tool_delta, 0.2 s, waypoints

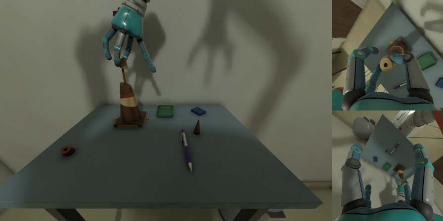R 139 -189 224, 0 100 0, -99 0 13, 126, tips 0 -73 123, 72 0 123, 0 72 123, -72 0 123. L -137 30 370, -40 92 -3, 0 3 100, 28, tips 0 17 123, 35 0 123, 0 -25 125, -100 0 104. Base. Camera 242, 0 48 88, 100 0 0

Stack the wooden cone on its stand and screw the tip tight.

R500500500500500500500 L497500505500500500485t500498499i500500500m500504499r500500500
